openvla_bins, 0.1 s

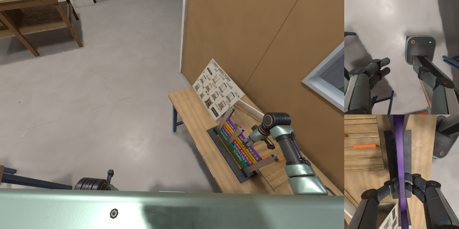R 421 162 752, -4 58 81, -92 31 -26, 6, tips 0 -12 145, 12 11 146, -12 11 146. L -250 359 603, -3 55 83, 100 7 -1, 49, tips 0 34 146, 12 -32 146, -12 -32 146. Base. Camera 942, 0 -55 -83

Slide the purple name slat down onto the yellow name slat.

128 128 128 128 128 128 0 128 128 128 128 128 128 128 128 128 128 128 128 128 128 128 100 128 128 128 128 128 128 128 128 128 128 128 128
